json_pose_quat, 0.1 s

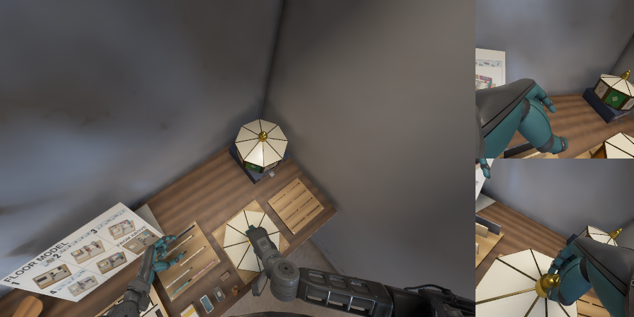R 188 -65 952, 3 3 -100, 95 30 4, 18, tips 12 30 124, 24 63 125, 6 62 124, -10 40 58. L 199 215 988, 27 -69 -67, -93 -36 0, 32, tips 15 -14 124, 15 -79 126, 6 -44 74, -10 -40 66. Base. Head -7 69. Camera 215 -7 1739, 36 -4 -93, -12 -99 0
{"right": {"position": [0.188, -0.065, 0.952], "rotation": [0.001, 0.591, 0.806, 0.021], "gripper": 0.018, "thumb": [0.012, 0.030, 0.124], "index": [0.024, 0.063, 0.125], "middle": [0.006, 0.062, 0.124], "ring": [-0.010, 0.040, 0.058]}, "left": {"position": [0.199, 0.215, 0.988], "rotation": [0.231, 0.755, -0.515, 0.335], "gripper": 0.032, "thumb": [0.015, -0.014, 0.124], "index": [0.015, -0.079, 0.126], "middle": [0.006, -0.044, 0.074], "ring": [-0.010, -0.040, 0.066]}, "base": [0.000, 0.000, 0.000], "head": [-0.118, 1.200]}

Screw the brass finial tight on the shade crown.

{"right": {"position": [0.190, -0.061, 0.955], "rotation": [0.009, 0.780, 0.626, 0.016], "gripper": 0.003, "thumb": [0.019, 0.050, 0.117], "index": [0.022, 0.055, 0.122], "middle": [0.006, 0.056, 0.122], "ring": [-0.010, 0.041, 0.057]}, "left": {"position": [0.199, 0.216, 0.988], "middle": [0.006, -0.044, 0.075]}}
